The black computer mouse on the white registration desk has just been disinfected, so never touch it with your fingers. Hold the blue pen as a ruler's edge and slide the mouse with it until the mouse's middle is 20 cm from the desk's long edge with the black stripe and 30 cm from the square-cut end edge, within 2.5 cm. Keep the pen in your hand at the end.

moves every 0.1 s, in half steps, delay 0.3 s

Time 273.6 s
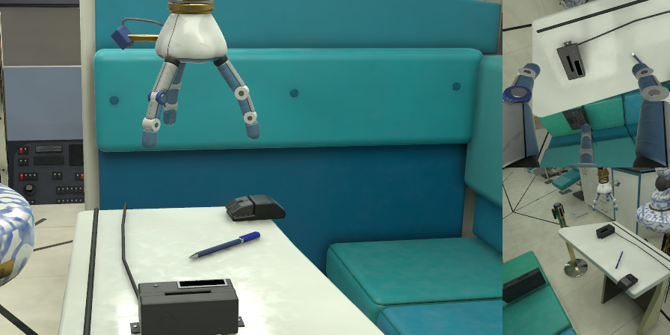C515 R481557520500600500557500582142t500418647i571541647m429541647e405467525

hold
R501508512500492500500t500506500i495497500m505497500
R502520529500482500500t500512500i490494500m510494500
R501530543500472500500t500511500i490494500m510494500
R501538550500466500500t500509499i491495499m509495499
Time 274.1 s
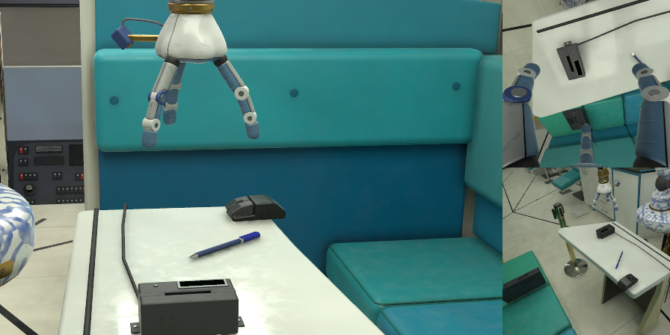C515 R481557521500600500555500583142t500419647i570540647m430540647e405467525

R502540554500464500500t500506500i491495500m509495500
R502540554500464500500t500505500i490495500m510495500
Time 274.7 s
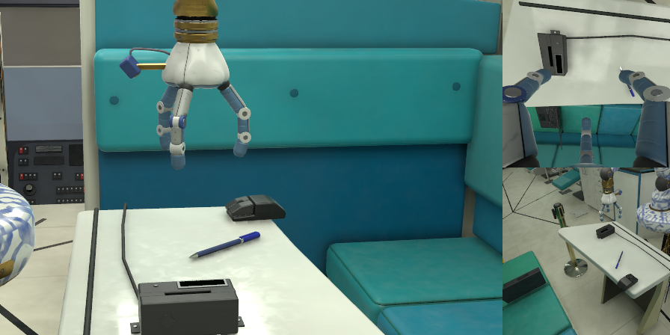C515 R482569537500600500522500598106t500436647i551530647m449530647e411469528

R502540554500464500500t500508500i490494500m510494500
R502538554500464500500t500508500i490494500m510494500
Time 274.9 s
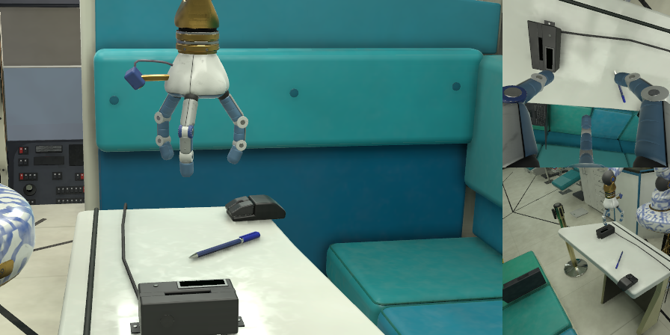C515 R482574543500600500508500600093t500441647i545526647m455526647e413470529

R502538554502464499500t500509500i489494500m511494500
R502540554502464499500t500510500i489494500m511494500
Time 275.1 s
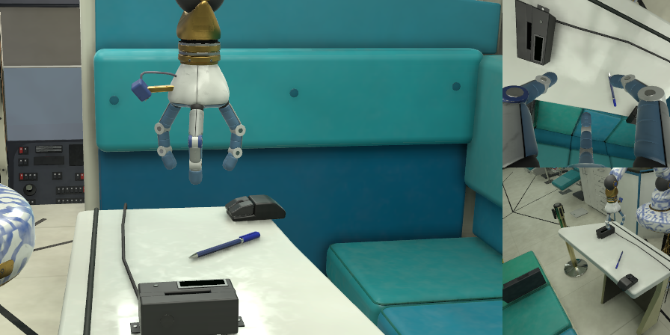C515 R483578549500600499495501600081t500446647i539523647m461523647e417472531

R502540554502464499500t500512500i489494500m511494500
R502540554500466500500t500512500i495497500m505497500
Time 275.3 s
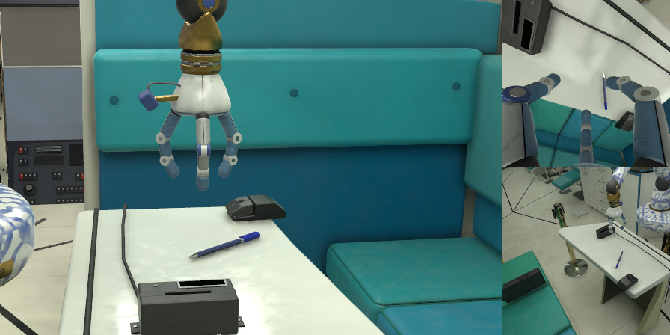C515 R483582555500600500481500598069t500451647i534519647m466519647e420474533

R501544550500464500500t500512500i495497500m505497500
R501548547502464499500t500513500
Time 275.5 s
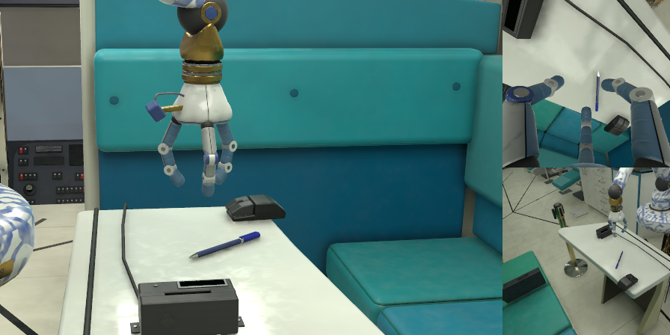C515 R483587561500600500468500595055t500458647i527516647m473516647e423476534

R501554540502464499500t500504499i493496498m507496498
R500558533502464499500t500514494i480488490m520488490
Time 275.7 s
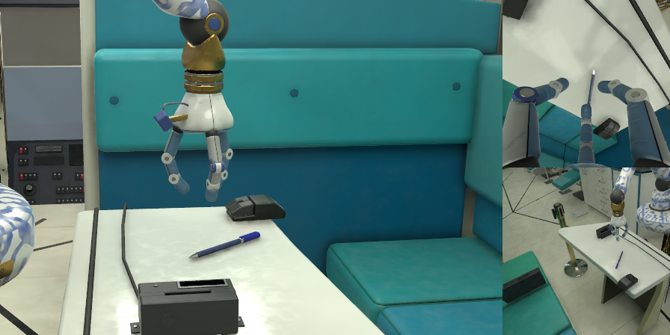C515 R483591566500600499456501590045t500465647i524514647m475514647e427479537

R501562524502468499500t500503500i500499500m501500500
R501564517500472500500t500508498i493496497m507496497
